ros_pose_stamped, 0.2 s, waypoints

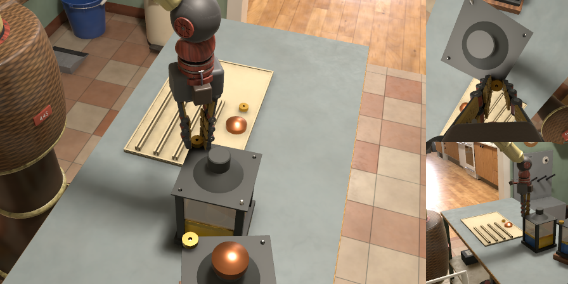R 649 6 200, 0 -1 -100, -71 -71 0, 23. Base. Camera 977 -569 881, -31 62 -72, 88 47 2
pose: {position: {x: 0.6485, y: 0.0058, z: 0.2003}, orientation: {x: 0.924, y: -0.383, z: 0.003, w: 0.002}}
gripper: {position: 0.0234}
base: {forward: 0.0000, left: 0.0000, turn_left: 0.000}

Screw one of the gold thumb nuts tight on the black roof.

pose: {position: {x: 0.6489, y: 0.0073, z: 0.1987}, orientation: {x: 0.804, y: -0.595, z: 0.002, w: -0.001}}
gripper: {position: 0.0003}
base: {forward: 0.0003, left: 0.0000, turn_left: 0.000}
